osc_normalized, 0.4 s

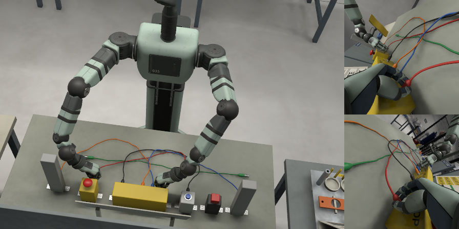R 556 -258 49, 15 1 -99, -8 100 0, 10, tips 13 28 105, 20 52 105, 5 50 105, -8 36 47. L 556 61 49, 14 -1 -99, 1 100 -1, 11, tips 14 -27 105, 21 -50 106, 5 -50 105, -8 -37 47. Base. Camera 1415 80 1740, -60 -1 -80, -11 99 7

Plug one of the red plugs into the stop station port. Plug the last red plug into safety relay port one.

[0.007, -0.001, 0.004, -0.006, -0.064, 0.014, 1.00, 0.023, 0.104, -0.066, -0.005, -0.058, -0.024, -0.004, -0.055, -0.035, 0.000, 0.000, 0.000, 0.005, 0.006, 0.005, 0.008, -0.065, -0.002, 1.00, 0.011, -0.101, -0.063, -0.010, 0.055, -0.028, -0.004, 0.045, -0.023, 0.000, 0.007, 0.000, 0.000, 0.000, 0.000]
